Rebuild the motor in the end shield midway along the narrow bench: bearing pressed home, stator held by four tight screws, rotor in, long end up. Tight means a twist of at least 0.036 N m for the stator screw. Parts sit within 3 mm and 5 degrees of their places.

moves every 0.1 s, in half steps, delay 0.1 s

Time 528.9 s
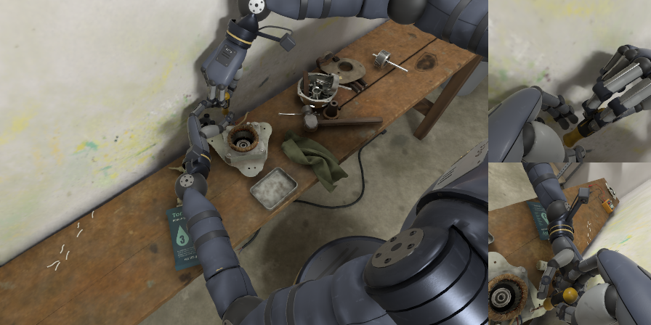C558 R483653389489599510428499431014t515532624i524561625m506560625r490543556l478542551e583603413 L481664389570506572570514430029t515475624i524431625m506431626r490460565l478461559e498662266

R504502498492574508500e535490522
R503504497491574508500e524524511
R503504497490574507500e512540502
R502502499490578507500t502511497
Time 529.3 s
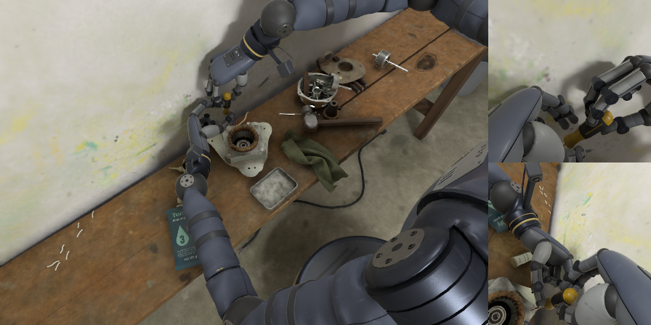C558 R484653388489599510403491479014t515532624i524561625m506560625r490543556l478542551e588605415 L481663389570506572570514430029t515475624i524431625m506431626r490460566l478461559e498662266

R499502498491586508500
R497502497491594508500
R497502497491600508500
R497502497489604509500
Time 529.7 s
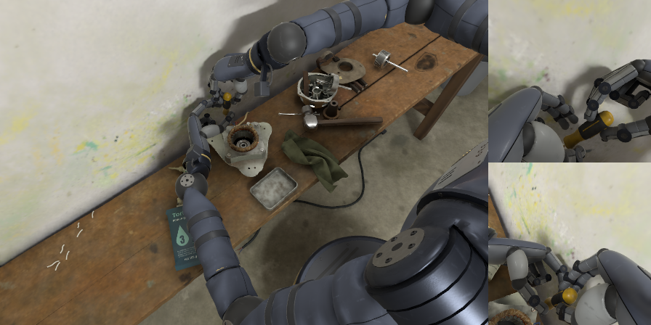C558 R484653388489599509410486542014t515532624i524561625m506560625r490543556l478542551e582610410 L481664389570506572570514430029t515475624i524431625m506431626r490460566l478461559e498662266

R497502499489608509500e426518434
R498504496488608507500e422494429
R498504496488608507500e420466425
R497502499490608507500e424452419
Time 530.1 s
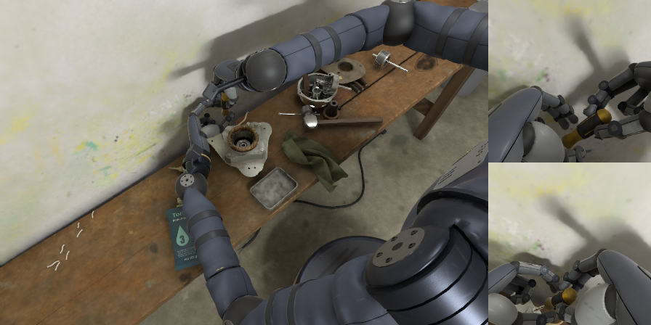C558 R483653388488599509467488594014t515532624i524561625m506560625r490543556l478542551e566609396 L481664389570506572570514430029t515475624i524431625m506431626r490460566l478461559e498662266

R498502501490606507500e427460410
R498502501488604507500e438470405
R503500501492574506500e457474431
R503500503496532502500
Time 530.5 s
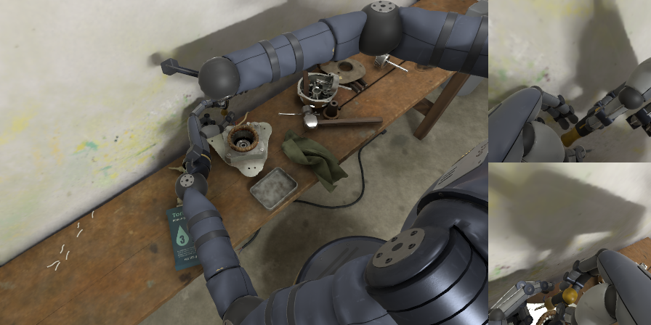C558 R482653388488599510541496591014t515532624i524561625m506560625r490543556l478542551e554602379 L481664389570506572570514430029t515475624i524431625m506431626r490460566l478461559e498662266

R504500505
hold
hold
hold
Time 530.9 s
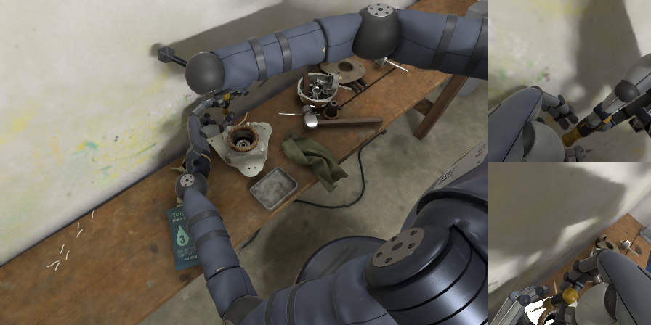C558 R483653389489599510547496588014t515532624i524561625m506560625r490543556l478542551e554602379 L481664389570506572570514430029t515475624i524431625m506431626r490460566l478461559e498662266

Lt500495500i500505500m500506500
R501500502
Lt500495500i500506500m500506500
Rt502511497i498494498 Lt500495500i500506500m500506500
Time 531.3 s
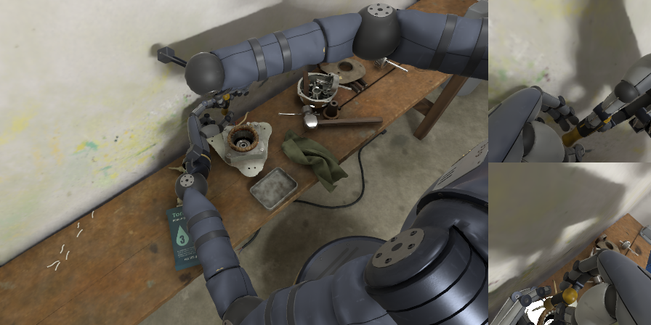C558 R483653389489599510547496588014t515532624i524561625m506560625r490543556l478542551e554602379 L481663389570506572570514430021t515471624i524435626m506436626r490460566l478461559e498662266

Lt500496500i500506500m500506500
Lt500501500i500506500m500506500
Lt500497499i499502499m500502499
Lt501492498i499503499m500503498r500500499l501500499
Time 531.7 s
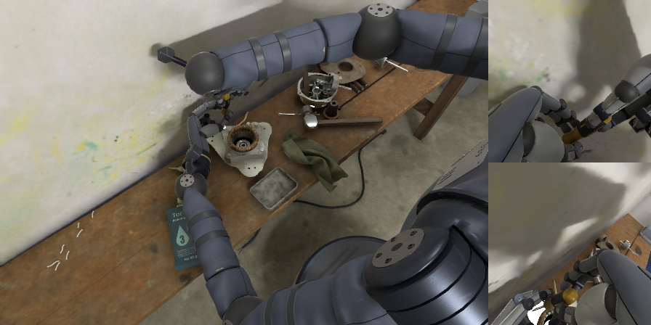C558 R483653389489599510547496588014t515531624i523561625m506560625r490543556l478542551e554602379 L481663389570506572570514430016t515471625i524440626m506440626r490460566l478461559e498662266

Lt501486496i499504498m500505497r500500497l501500497
Li499505498m500506497
Lt501487497i499506498m500507497r500500497
Rt501507498i500497499m500497499 Lt501488497r500500497l501500498
Rt500502500i500499500m500499500 Ll501499498
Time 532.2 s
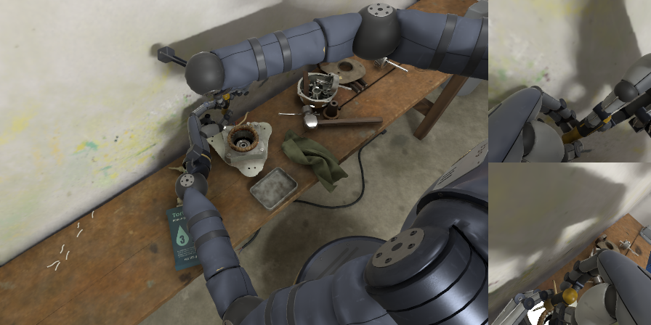C558 R483653389489599510547496588014t516531624i523561625m506560625r490543556l478542551e554602379 L481664389570506572570514430014t515468624i524440625m507439626r490460561l479460556e498662266

Rt500499500i500501500m500501500 Lr500500497l500499498
Rt500498500i500502500m500503500 Lr500500497l500500498
Rt500497500i500504500m500504500
Rt500495500i500506500m500507500r500499501l500500501 Lr500499498l500499498
Rt500493500i500507500m500508500r500498504l500499504
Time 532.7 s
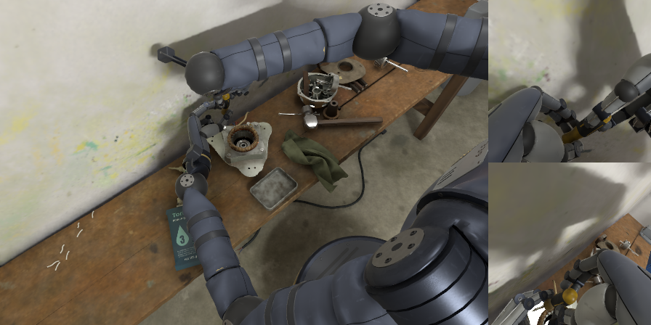C558 R483653389489599510547496588023t515527624i524566625m506565625r490543556l478542551e554602379 L481664389570506572570514430014t515468624i524440625m507439626r490460558l479460553e498662266

Rt500495500l501497504
Rt500498500r500498506l501499504 Lr500499499l500499499
Rr500500504
Rr500500504l500500502
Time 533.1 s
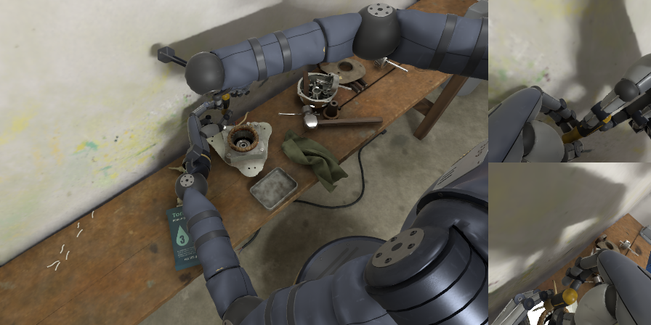C558 R483653389489599510547496588033t515523624i524570625m506571625r490541562l478540556e554602379 L481664389570506572570514430014t515468624i524440625m507439626r490459557l478458552e498662266

Rr500500502l500500502 Lr499499499
R500500500502488499500r500500502
R499500498505448496500r500500502l500500502e523488549
R501500497509412492500
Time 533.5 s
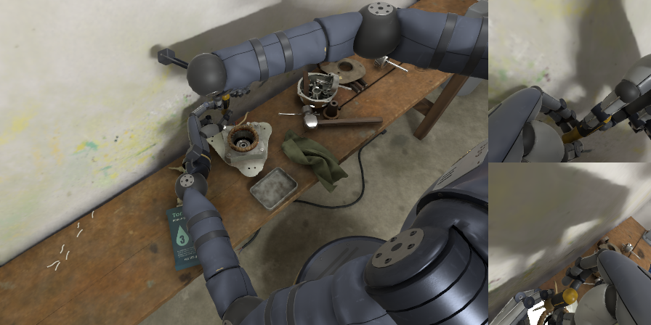C558 R482653388489599510532494595032t515523624i524571625m506571625r490541565l478540558e556601383 L481664389570506572570514430014t515468624i524440625m507439626r490458556l478458551e498662266

R506500498511396489500e557494589
R506500498511394489500l501500501e564516584
R504500498511394489500
R502500499511394491500
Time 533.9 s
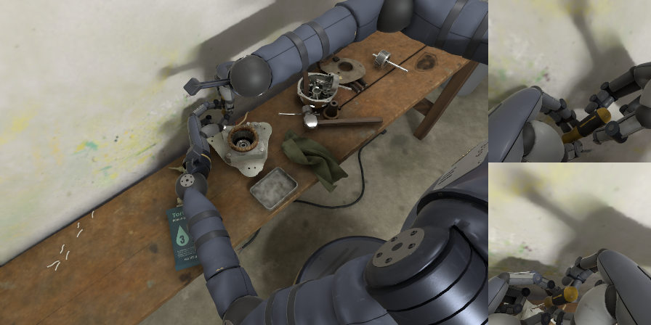C558 R483653388490599510456487589032t515523624i524571625m506571625r490541566l479540559e569601401 L481664389570506572570514430014t515468624i524440625m507439626r490458556l478458551e498662266

R503500501511394491500
R503500503511396491500
R503500503509402492500e560478544
R502500504507408491500
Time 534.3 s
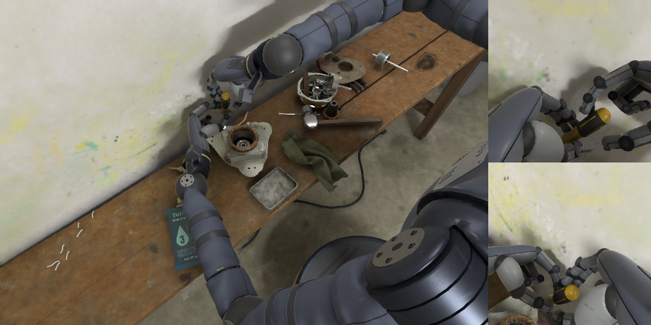C558 R484654388490599511406487532032t515523624i524571625m506571625r490541566l479540559e583598413 L481664389570506572570514430014t515468624i524440625m507439626r490458556l478458551e498662266

R500496504508418492500
R498496505506428493500
R498498505506434493500
R498498505506436493500
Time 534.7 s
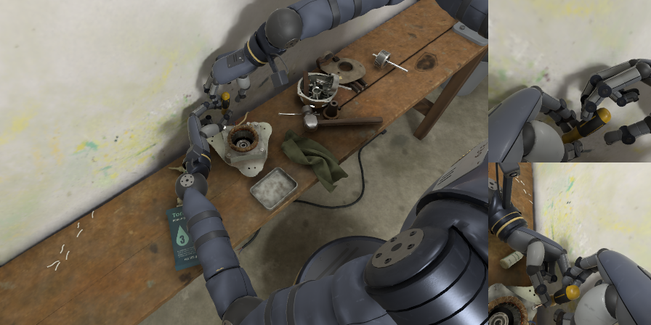C558 R484653389490599511403493476032t515523624i524571625m506571625r490541566l479540559e587595415 L481664389570506572570514430014t515468624i524440625m507439626r490458556l478458551e498662266

R497498503507434495500
R496500502507432495500
R496500502506428493500e462544473
R498500501508418492500
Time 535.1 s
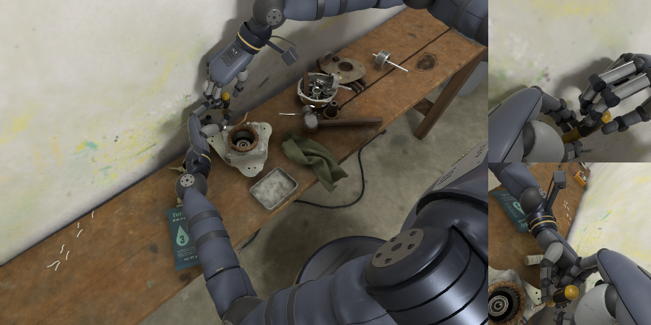C558 R483653390489599510426499432032t515523624i524571625m506571625r490541566l479540559e583602412 L481664389570506572570514430014t515468624i524440625m507439626r490458556l478458551e498662266

R499500498508420494500
R498498494506452498500
R497500493504484498500
hold
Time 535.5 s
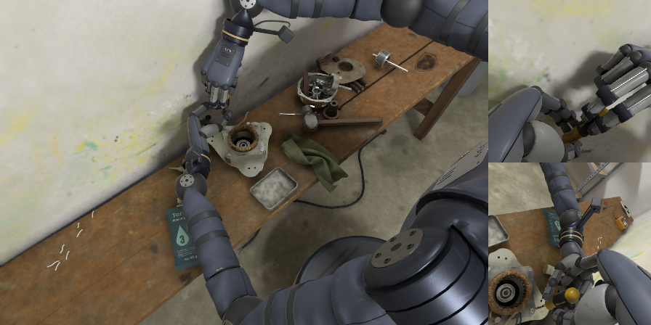C558 R483653389489599509456504410032t515523624i524571625m506571625r490541566l479540559e574604405 L481664389570506572570514430014t515468624i524440625m507439626r490458556l478458551e498662266

hold
hold
hold
R498498501t500501500
R497498503t500505499i500498500m500498500
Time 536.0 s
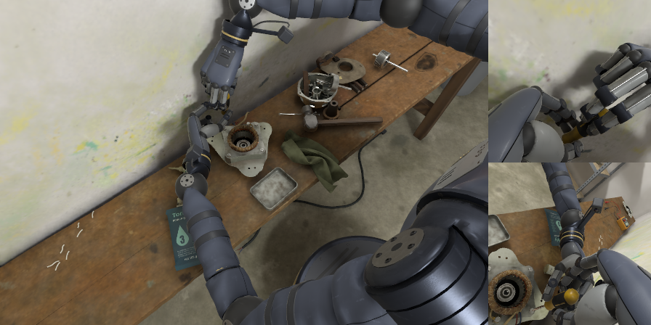C558 R483653389489599510456504410032t515523624i524571625m506571625r490541566l479540559e574604405 L481664389570506572570514430014t515468624i524440625m507439626r490458556l478458551e498662266

Rt500502500
Rt500503500i500499500
Rt500499500i500499500
Rt500503500i500498500m500498500
Ri500497500m500496500
Rt500504500i500496500m500496500
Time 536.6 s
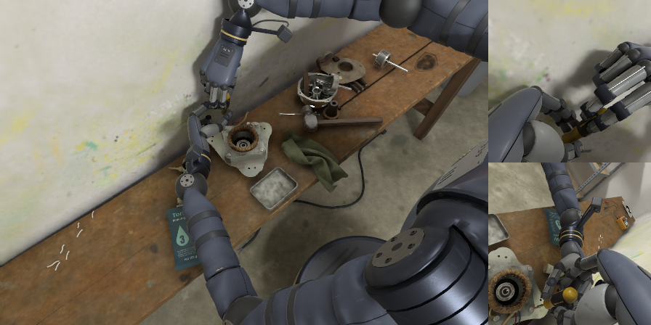C558 R482653389489599510456504410024t515528624i524567625m506567625r490541566l479540559e574604405 L481664389570506572570514430014t515468624i524440625m507439626r490458556l478458551e498662266

Rt500503500i500496500m500496500
Rt500503500i500496500m500496500
Rt500503500i500496500m500496500
Rt500503500i500498500m500495500
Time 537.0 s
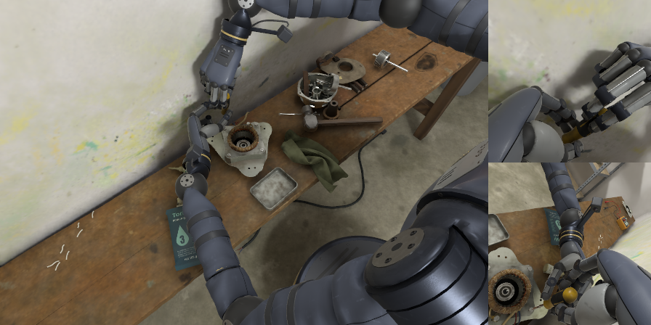C558 R482653389489599510456504410017t515531624i524563625m506562625r490541566l479540559e574604405 L481664389570506572570514430014t515468624i524440625m507439626r490458556l478458551e498662266

Rt500498500i500501500m500495500
Rt500502499i500498499m500499499
Rt500508498i499496499m500499499r500500498l500500499
Rt500508498r500500497l500500497
Rt500506499i500497500
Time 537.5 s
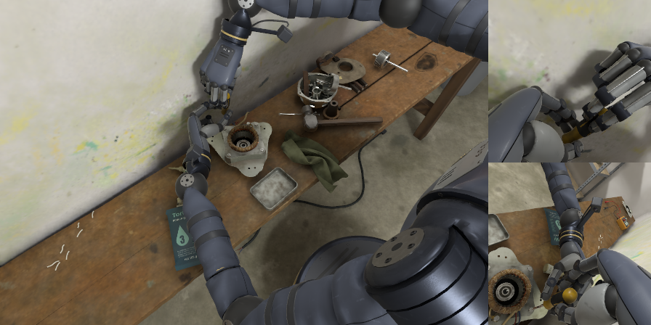C558 R482653389489599510456504410015t515532624i523562625m506561625r490541564l479540558e574604405 L481664389570506572570514430014t515468624i524440626m507439626r490458556l478458551e498662266

Rt500506499i500496499m500497499r500500497 Lt501491498i499504499m499506498r500499499
Rt500507498r500500497l501501498 Lt500497499i500501499m500502499r500499500
Rt501508498i499495498m500496498l501501498 Lt500501500i500499500m500499500r500501500
Rt501509498r500500497l500501498 Lt500502500i500498500m500498500r500501500
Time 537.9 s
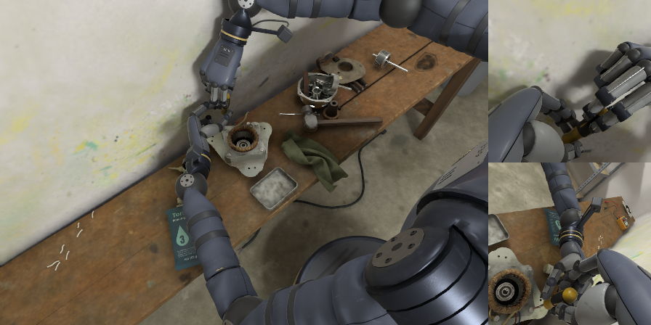C558 R482653389489599510456504410015t515532624i524562625m507561625r490541561l479540555e574604405 L481664389570506572570514430016t515470625i524439625m507438626r490458556l478458551e498662266

Ri499495499m499495498l500500498 Lt500503500i500497500m500497500
Rr500501497l500500498 Lt500504500i500496500m500496500
Rl500501498 Lt500505500i500493500m500493500r500501502l501502502
Rt501509497i499494498r499501498l500501498 Lt500503500i500495500r500501506l500501503
Rt501510497r499501498 Lr500501505l501502505
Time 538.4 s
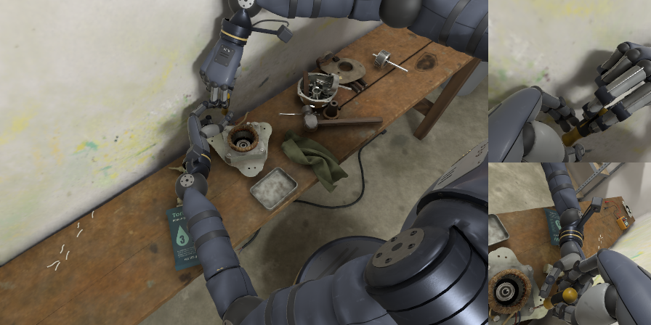C558 R482653389489599510456504410014t515532624i524562626m506560625r491542557l479541552e574604405 L481664389570506572570514430027t515475625i524433625m506433626r490459557l478459552e498662266

Lm500500499l500501503
Rr500501499 Lr500500502
Lr500500502l500500502
Rt501511497 Lr500500502
R502500499 Lr500500502
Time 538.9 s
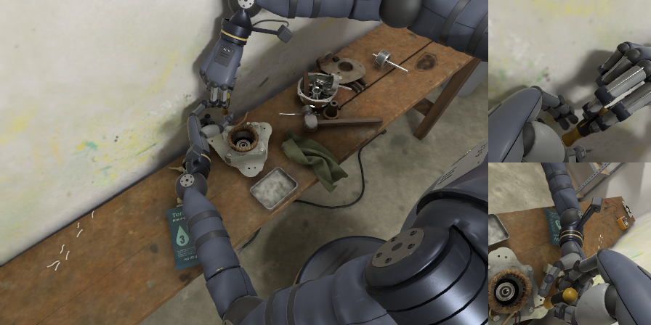C558 R482653389489599510456504410014t515532624i524562625m506560625r490543556l478542551e574604405 L481664389570506572570514430029t515475625i524431625m506432625r490460563l478460557e498662266

R503500497498506501500 Lr500500502l500500502
R504500498495536504500 Lr500500502
R503500503492570506500
R504502505492582508500e560484544
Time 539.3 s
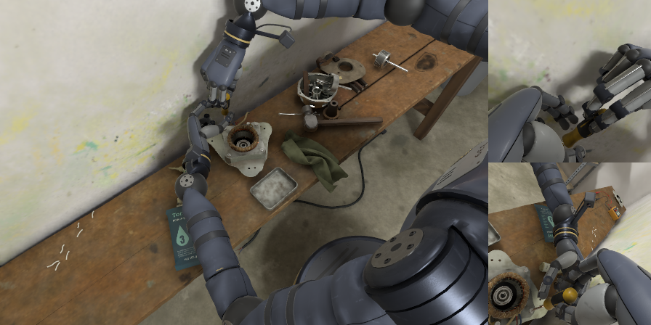C558 R483653389489599510434501425014t515532624i524561625m506560625r490543556l478542551e580604410 L481664389570506572570514430029t515475625i524431625m506432625r490460566l478460559e498662266

R505502502492576508500 Ll501501501
R504502498491570508500
R503502497490570507500e521496513
R503504497492572506500e510532502
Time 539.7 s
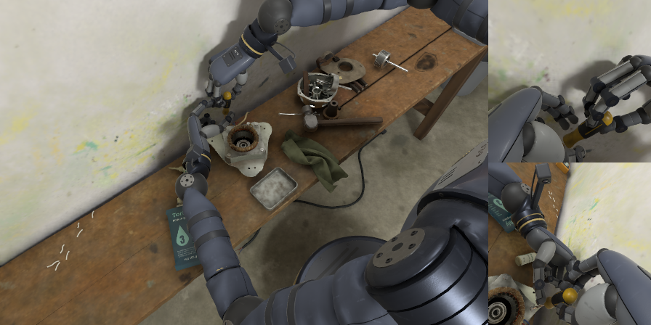C558 R484653389489599510405493469014t515532624i524561625m506560625r490543556l478542551e588600415 L481664389570506572570514430029t515475625i524431625m506432625r490460566l479461560e498662266

R501502497492576508500e499548494
R499502498491582508500
R497502499489592509500
R497502499489600509500
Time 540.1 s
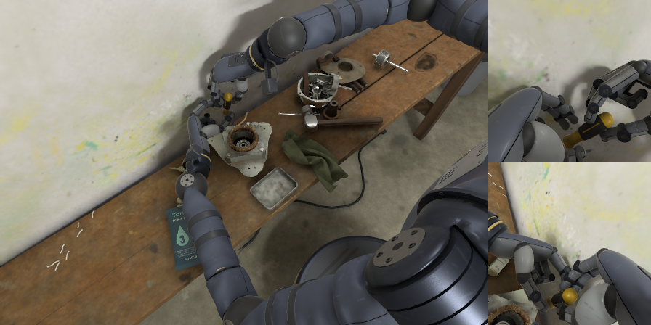C558 R484653388489599509405487529014t515532624i524561625m506560625r490543556l478542551e585609413 L481663389570506572570514430029t515475625i524431625m506432625r490460566l479461560e498662266

R497502497491604508500e435520450
R497502497491608508500
R497502497489610509500e421508427
R498502496488610507500e419476424
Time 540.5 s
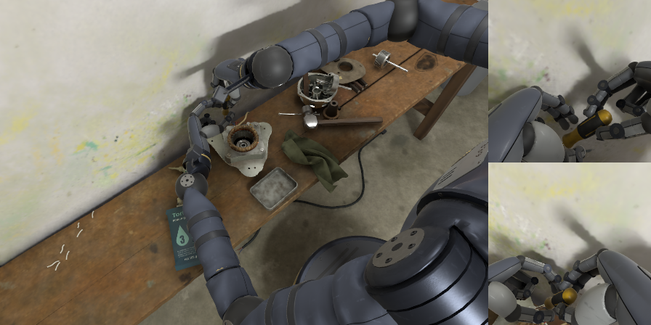C558 R483653388488599509454486588014t515532624i524561625m506560625r490543556l478542551e571612401 L481664389570506572570514430029t515475625i524431625m506432625r490460566l479461560e498662266

R497502499488610507500e420452419
R497502499489608509500e425458412
R497502499490602507500e438468407
R498500501492586506500e450468415
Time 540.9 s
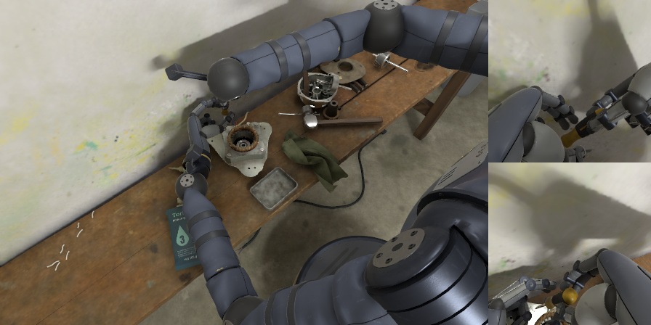C558 R482653388488599510531494595014t515532624i524561625m506560625r490543556l478542551e557604383 L481663389570506572570514430029t515475625i524431625m506432625r490460566l479461560e498662266

R502500504495552504500
R505500507
hold
hold
